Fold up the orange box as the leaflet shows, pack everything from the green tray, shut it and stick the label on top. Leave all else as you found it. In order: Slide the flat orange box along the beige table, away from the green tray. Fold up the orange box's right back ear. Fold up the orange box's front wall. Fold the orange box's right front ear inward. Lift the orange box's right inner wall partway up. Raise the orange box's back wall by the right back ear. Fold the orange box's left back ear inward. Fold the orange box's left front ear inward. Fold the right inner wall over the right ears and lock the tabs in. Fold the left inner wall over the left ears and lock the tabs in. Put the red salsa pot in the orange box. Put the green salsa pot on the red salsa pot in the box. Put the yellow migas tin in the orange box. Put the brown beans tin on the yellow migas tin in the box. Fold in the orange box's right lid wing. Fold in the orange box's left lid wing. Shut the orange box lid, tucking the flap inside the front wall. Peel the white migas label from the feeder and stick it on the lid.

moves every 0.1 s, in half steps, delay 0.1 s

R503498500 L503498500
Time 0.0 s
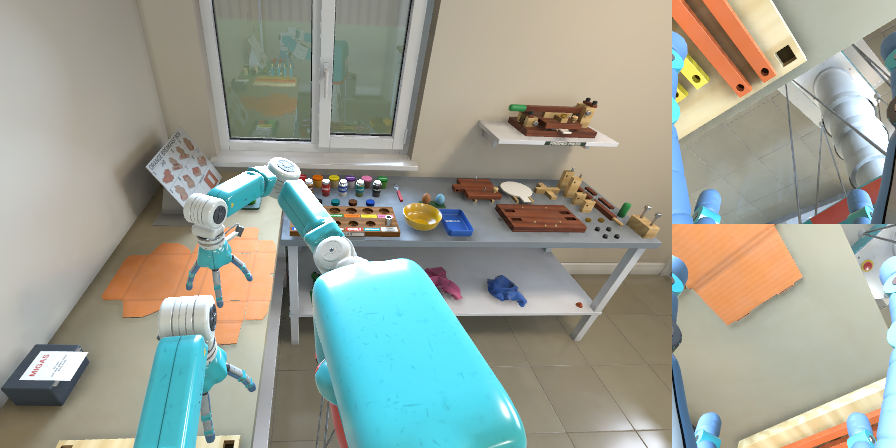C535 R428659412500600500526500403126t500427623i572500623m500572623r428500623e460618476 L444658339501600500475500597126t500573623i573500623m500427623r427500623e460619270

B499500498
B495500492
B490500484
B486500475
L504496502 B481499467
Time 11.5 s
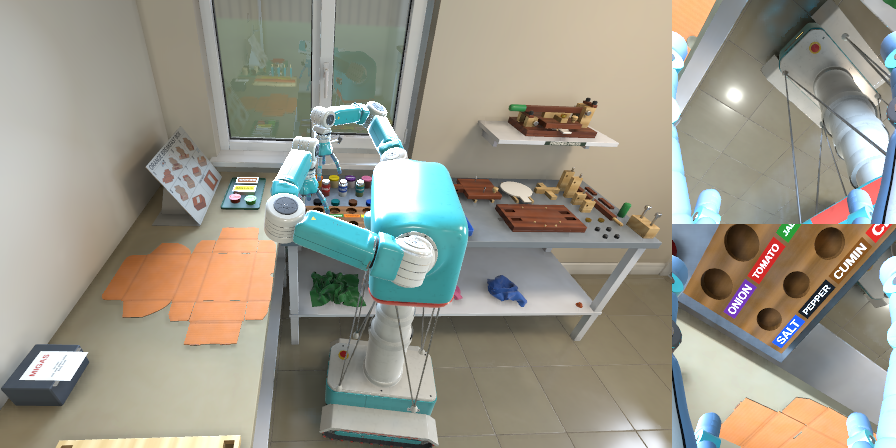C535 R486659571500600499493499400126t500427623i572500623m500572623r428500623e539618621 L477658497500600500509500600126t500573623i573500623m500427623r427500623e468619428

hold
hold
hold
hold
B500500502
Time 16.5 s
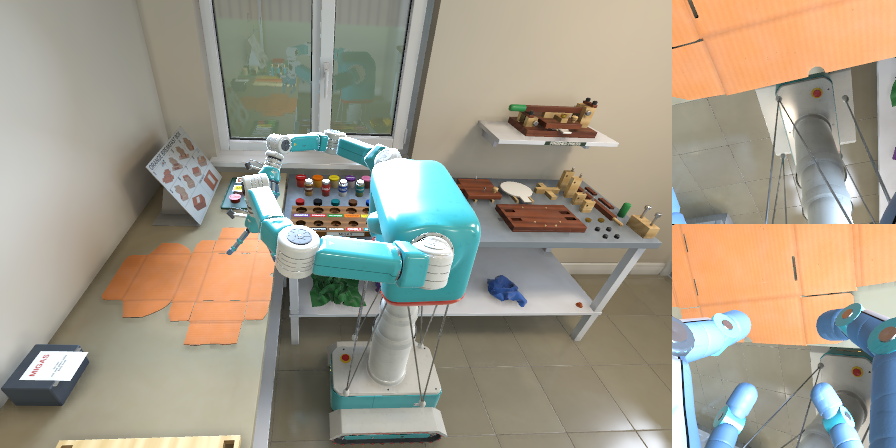C535 R434671528477581446571552548054t500466623i534500623m500534623r466500623e499643606 L443676469501600500443500582126t500605599i602500603m500398603r398500603e478625405

R461506470499444521500 L471512482501486502500
R461508470499444521500 L469512481500484500500
R461510470499444521500 L469512484500484500500
R461508470499444521500 L469512484500486500500
R461506470499444521500 L471512482500486500500
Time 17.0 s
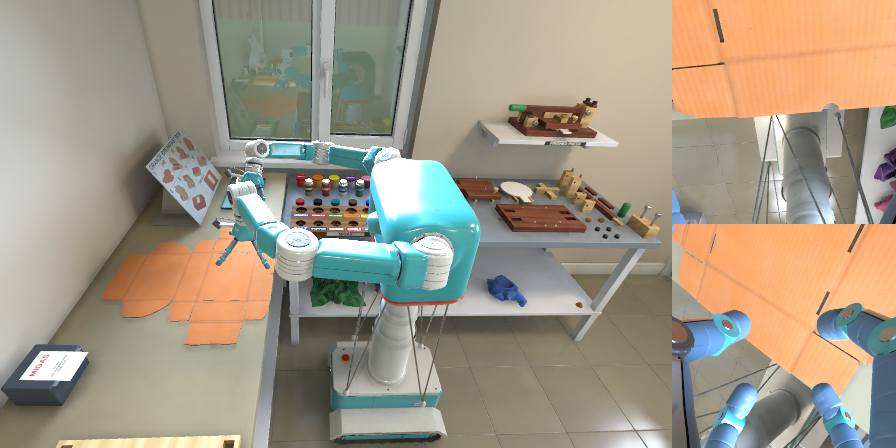C535 R422674518495577436521563575055t500466623i534500623m500534623r466500623e485649589 L434680464500600500431500572126t500605599i602500603m500398603r398500603e478628406

R464506470499450521500 L474512483498486501500
R478504482500470513500 L484506490
R493500495499488506500 L498500497501498502500
R501496502500498503500
L503496500500500500500
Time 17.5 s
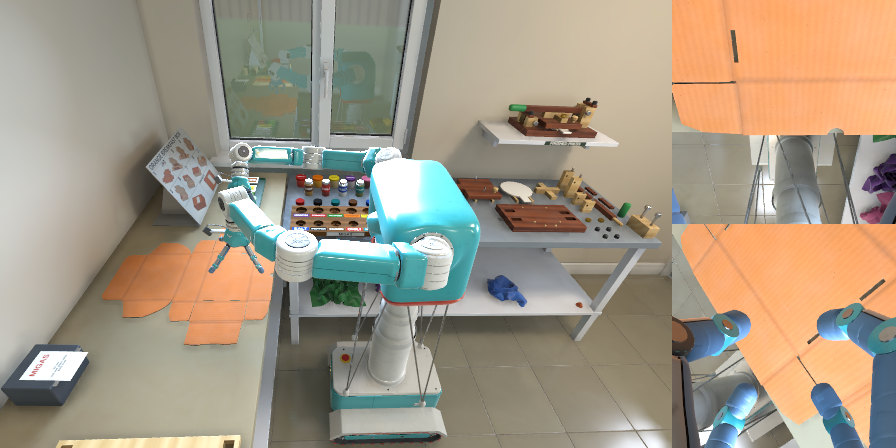C535 R417675514503576436496565576055t500466623i534500623m500534623r466500623e480649579 L430682461500600500426500568126t500605599i602500603m500398603r398500603e478630406

hold
hold
hold
hold
R503496500 L503494500
R504494502 L504494502
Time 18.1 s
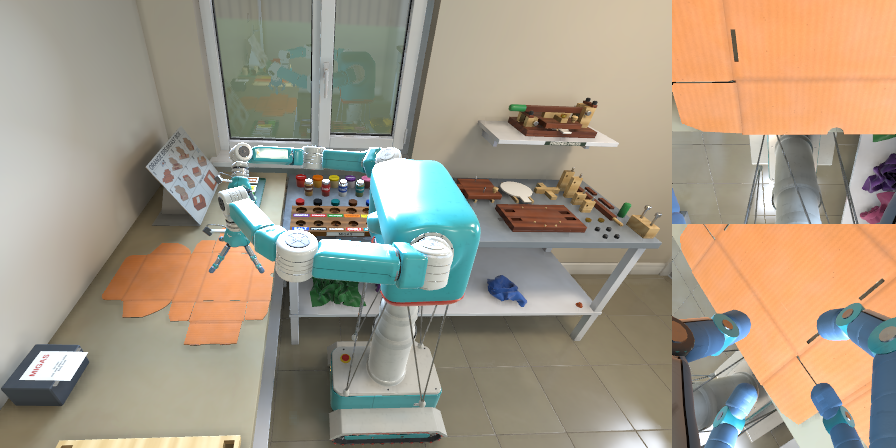C535 R417676514503577436496564576055t500466623i534500623m500534623r466500623e480649579 L430682461500600500426500568126t500605599i602500603m500398603r398500603e478630407

hold
hold
hold
L495540494
L489582486
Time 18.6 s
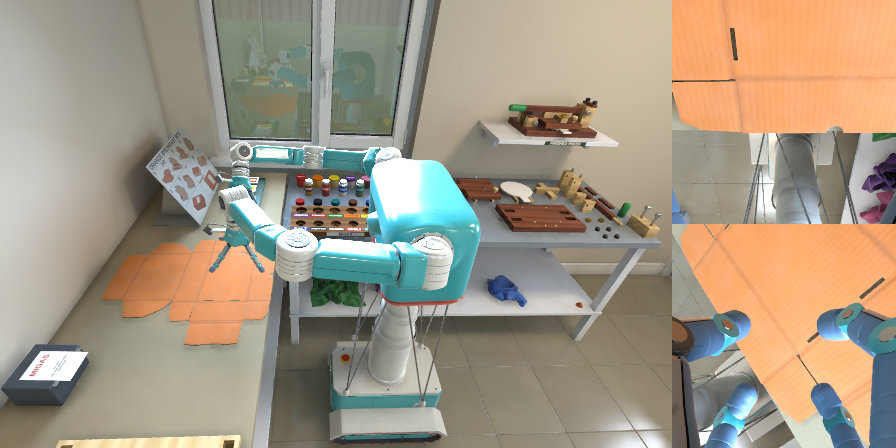C535 R417675514503577436496564576055t500466623i534500623m500534623r466500623e480648579 L430683462500600500426500568126t500605599i602500602m500398602r398500602e478631406

L488600482
R500496500 L488596482
L490588485
L493580488
L494564489
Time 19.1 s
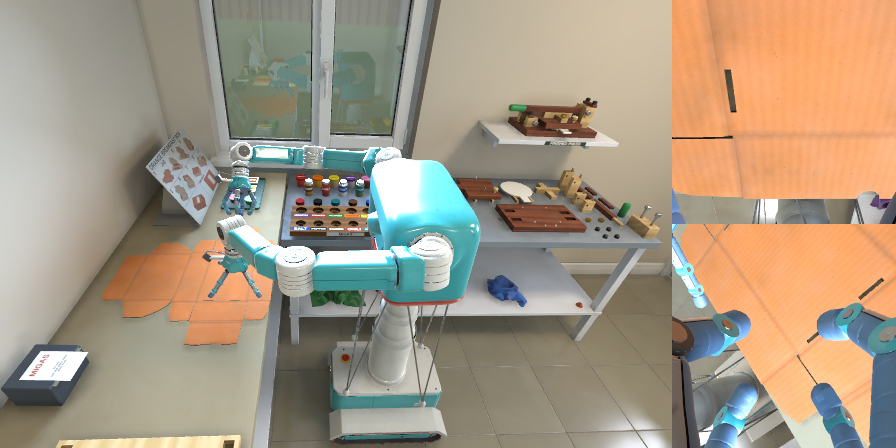C535 R417675514503577436496564576055t500466623i534500623m500534623r466500623e480648579 L426709457500600500426500568126t500605599i602500602m500398602r398500602e478645407

L497546492
L500524497
hold
Li503500496m500497496r497500496
Li504500496
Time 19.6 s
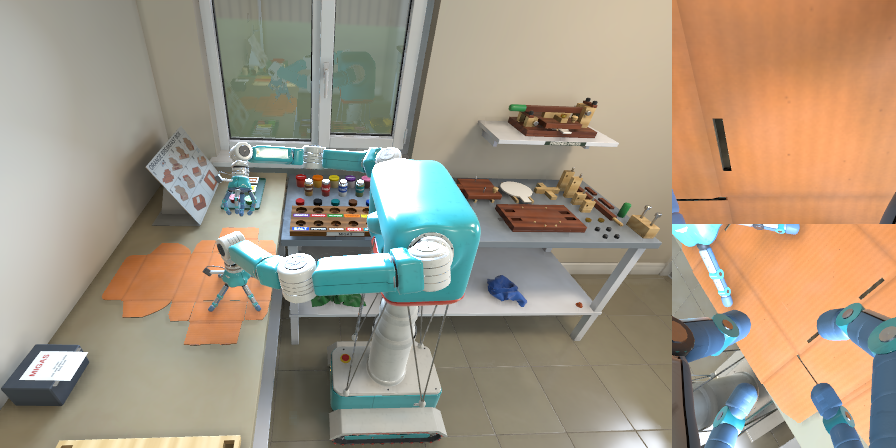C535 R417675514503577436496564576055t500466623i534500623m500534623r466500623e480648579 L426718456500600500426500568126t500605599i603500602m500397602r397500602e479649408

L501500502i504500495m500496495r496500495
L500504500i504500495m500496495
L503510500i503500496m500496495
L503512500i503500496r497500496
L504514499
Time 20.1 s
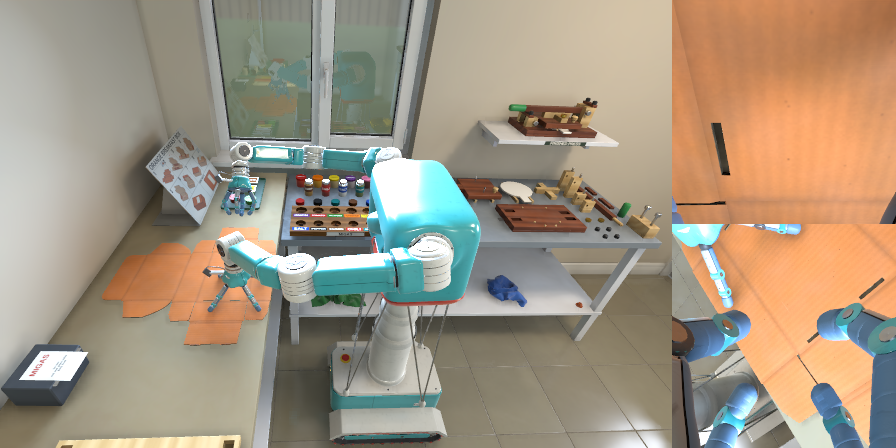C535 R417675514503577436496564576055t500466623i534500623m500534623r466500623e480648579 L425718456500600500426500568126t500605599i604500600m500396600r396500600e479649409

L515516490m500497495r497500496
L528518483i503500496
L535520477
L539520475r497500496
L539520475m500497496
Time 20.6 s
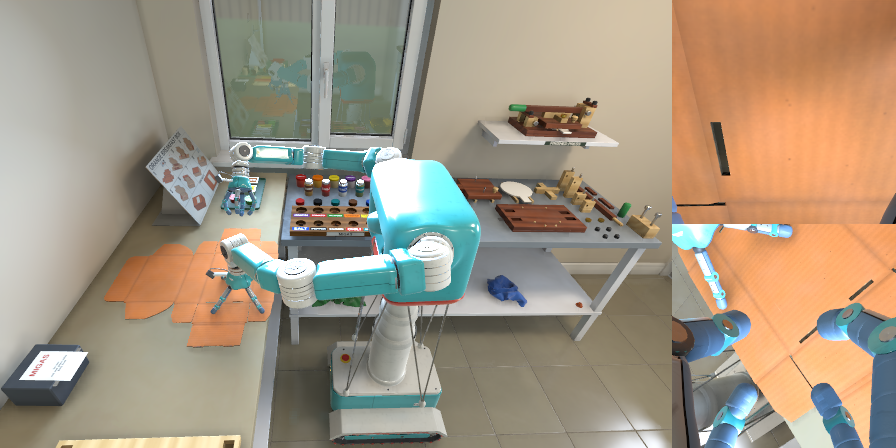C535 R417675514503576436496564576055t500466623i534500623m500534623r466500623e480648579 L429719454500600500426500568126t500605599i605500599m500395599r395500599e479649403

L539522475i503500496
L539522472r497500496
L540522471
L540522471500500500500
L542524472
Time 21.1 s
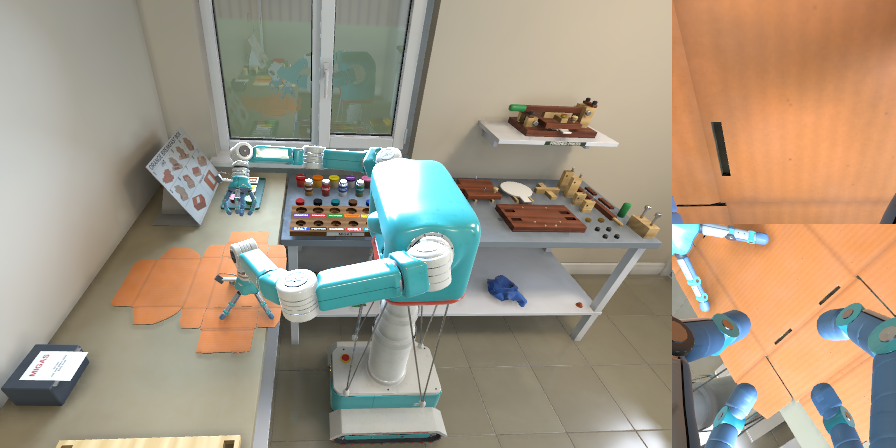C535 R417675514503576436496564576055t500466623i534500623m500534623r466500623e480648579 L438719448500600500427500568126t500605599i605500599m500395599r395500599e481648390

L540522473i503500496
L540522473
L542522472
L543520471499500496500
L543520471m500497497r496500495
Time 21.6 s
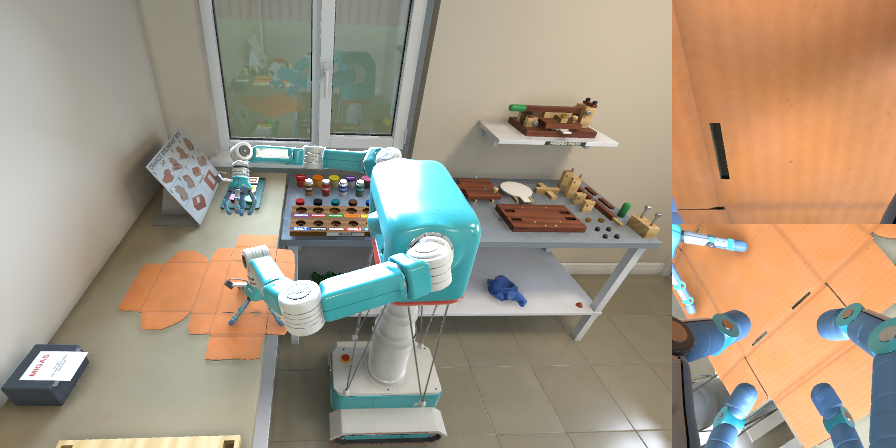C535 R417675514503576436496564576055t500466623i534500623m500534623r466500623e480648579 L446719443497600500427498569126t500605599i605500599m500395599r395500599e483647381

L542522472
L542522472
L540522473m500495494r496500494
L531522481m500494492
L520522487i502500497m500494491r496500494
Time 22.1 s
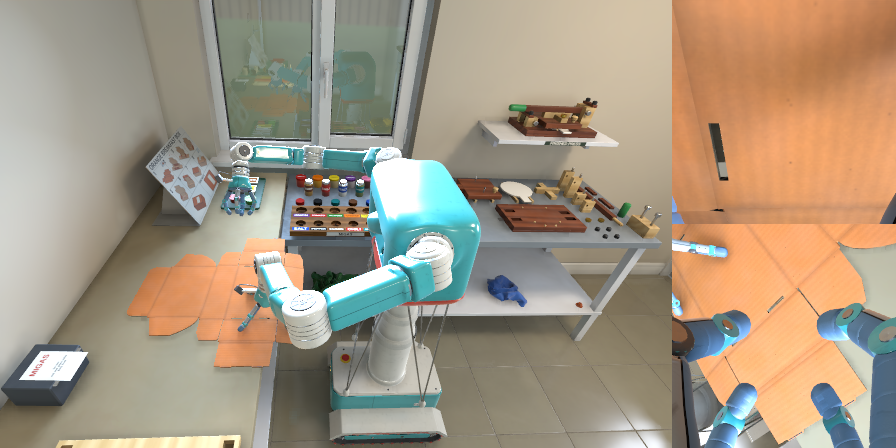C535 R417675514503576436496564576055t500466623i534500623m500534623r466500623e480648579 L453720438496600501428497569126t500605599i605500598m500397602r395500599e486647374

Lm500495492r496500494
Lm500498498
Lm500499499
hold
L514522492
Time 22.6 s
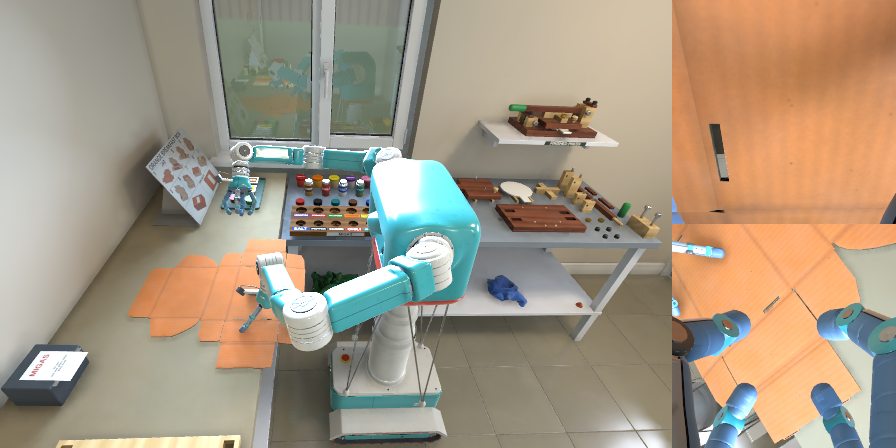C535 R417675514503576436496564576055t500466623i534500623m500534623r466500623e480648579 L454720438496600501428496569126t500605599i605500598m500396601r395500599e486647374

L511514491t500499501i502500498m500498497
L504488492m500497496
L489470493500498490500
L459468497499498493500m500498498
L436474500501500494500i502500498m500499499r498500498
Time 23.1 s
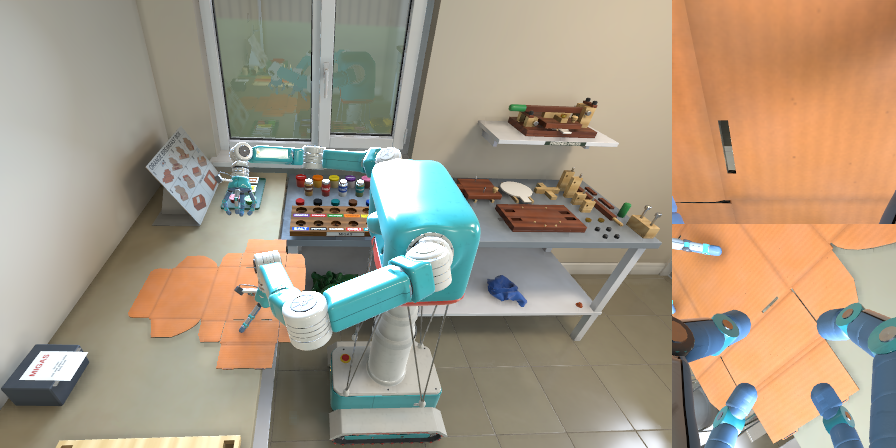C535 R417675514503577436496564576055t500466623i534500623m500534623r466500623e480648579 L452716437500600500427500569126t500603601i604500600m500396600r395500599e485644375

L422488501501500494500t500502498r499500499
L418500499499500496500r499500499
L423506500499500496500
L440510499
L465516497i501500498
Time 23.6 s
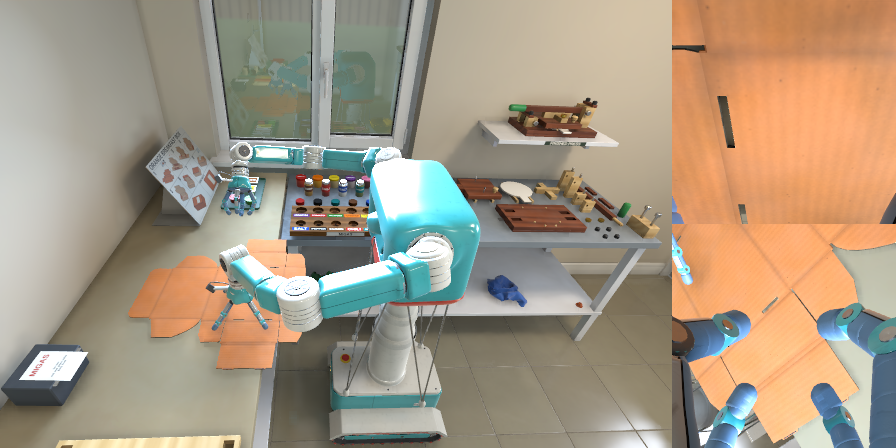C535 R417675514503577436496564576055t500466623i534500623m500534623r466500623e480648579 L431716437505600500428504569126t500604600i604500600m500396600r396500601e480647390

L485518497
hold
L502508499
hold
Li501500498
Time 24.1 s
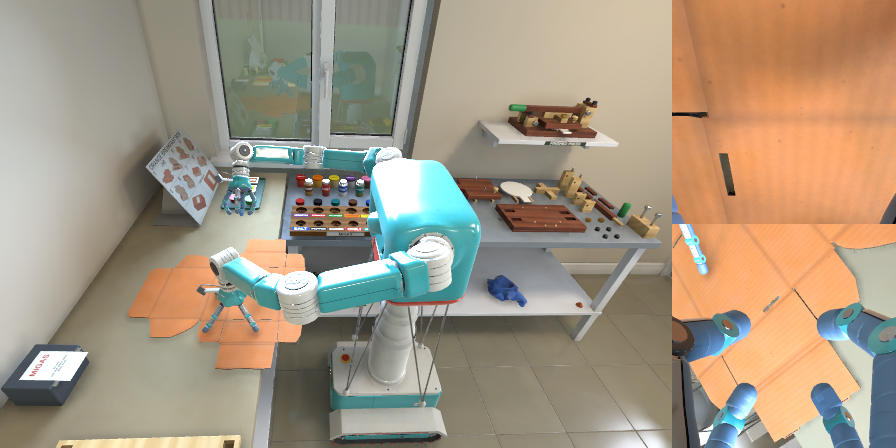C535 R417675514503577436496564576055t500466623i534500623m500534623r466500623e480648579 L427718437503600500428502569126t500605599i604500600m500396600r396500600e480648391

L503506498
L503512498t500501499i502500498
L503516498
L503518498
L505520496t500501498i502500497
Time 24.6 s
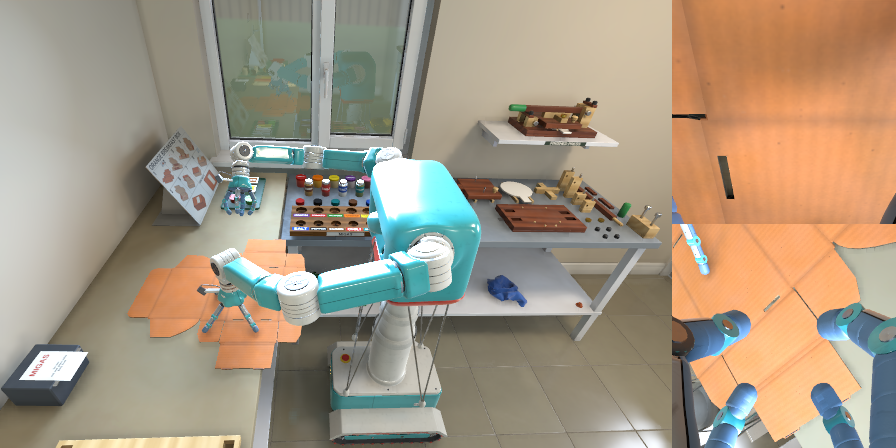C535 R417675514503577436496564576055t500466623i534500623m500534623r466500623e480648579 L427718437501600500427501569126t500604600i604500600m500396600r396500600e480648391

L505522496m500498498r498500498
Lt500501498i502500497
hold
L503522498m500498497r498500497
Lm500498497r498500497
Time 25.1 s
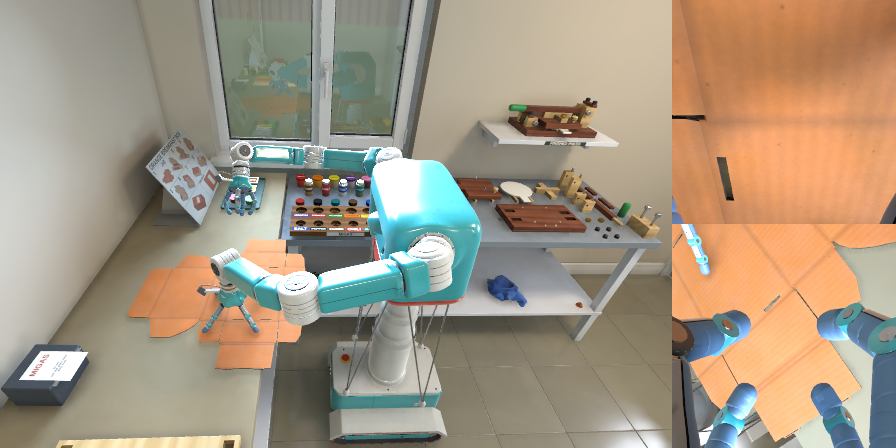C535 R417675514503577436496564576055t500466623i534500623m500534623r466500623e480648579 L427718437502600500427501569126t500605599i605500599m500396600r396500600e480648391

Lm500498497r498500497
R495512494
R486544483 L505522496
R479572473
R478580469 L505524496
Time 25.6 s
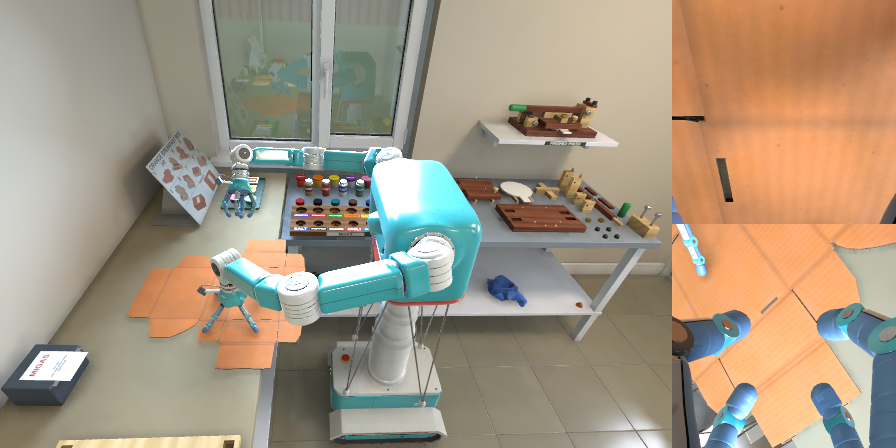C535 R416681512503577436496564576055t500466623i534500623m500534623r466500623e479652575 L427719437501600500427501569126t500605599i605500599m500395599r395500599e480648391

R478578469500502500500
R480574472
R484566477
R488556482 Lt500500499
R492548486 Lr498500497
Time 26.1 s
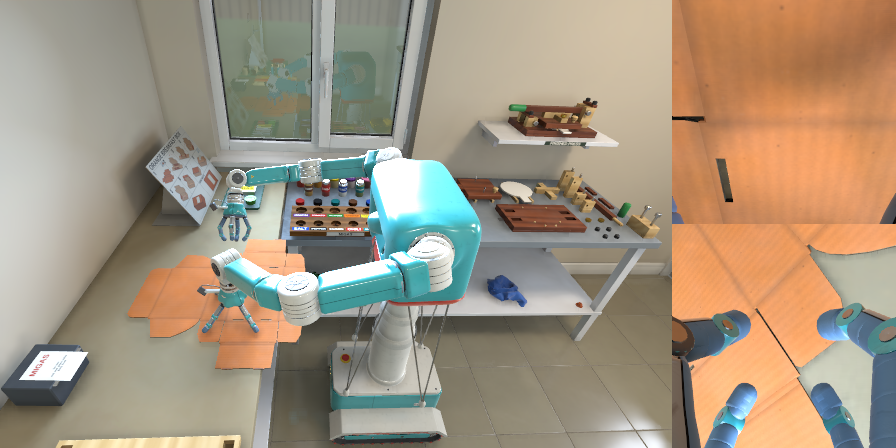C535 R411701505503576436497564576055t500466623i534500623m500534623r466500623e477659564 L427719437501600500427500569126t500605599i605500599m500395599r395500599e480648391

R494538492
R496528495 Li501500499
hold
R499506498
Rm500504501
